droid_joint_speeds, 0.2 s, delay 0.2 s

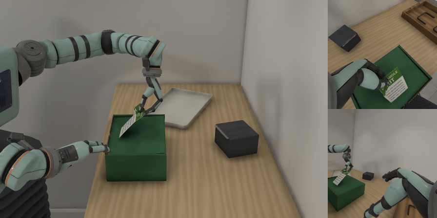R joints 49 52 -13 95 128 -73 25, 528 -152 1104, -18 72 -67, 77 53 36, 81, tips 13 -11 103, 18 89 104, 3 90 105. L joints 67 77 -47 98 135 -99 97, 481 257 1033, -45 -56 -70, -75 -19 63, 0, tips 13 -36 104, 18 -46 105, 4 -41 104. Torso joints 242. Base. Camera 1015 -853 1627, -34 83 -43, 92 38 0

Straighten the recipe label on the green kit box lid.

[0.00, 0.00, 0.00, 0.00, 0.00, 0.00, 0.00, 0.00, 0.000, 0.000, 0.000, 0.000, 0.000, 0.000, 0.000, 0.000, 0.000, -0.09, -0.15, -0.02, -0.20, -0.15, 0.07, -0.17, 1.00, 0.000, 0.000, 0.000, 0.000, 0.000, 0.000, 0.000, 0.000, 0.000, 0.000, 0.000, 0.000, 0.00]
